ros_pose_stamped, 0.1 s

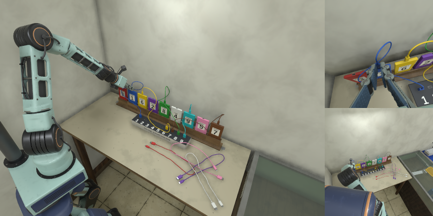R 600 234 191, 68 15 -71, 21 -98 0, 11. Base. Camera -19 -635 865, 57 53 -62, 70 -72 3
pose: {position: {x: 0.6003, y: 0.2338, z: 0.1909}, orientation: {x: -0.921, y: -0.100, z: -0.376, w: 0.040}}
gripper: {position: 0.0108}
base: {forward: 0.0000, left: 0.0000, turn_left: 0.000}

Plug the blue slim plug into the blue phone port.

pose: {position: {x: 0.5990, y: 0.2343, z: 0.1824}, orientation: {x: -0.923, y: -0.100, z: -0.371, w: 0.039}}
gripper: {position: 0.0000}
base: {forward: 0.0001, left: -0.0001, turn_left: 0.000}
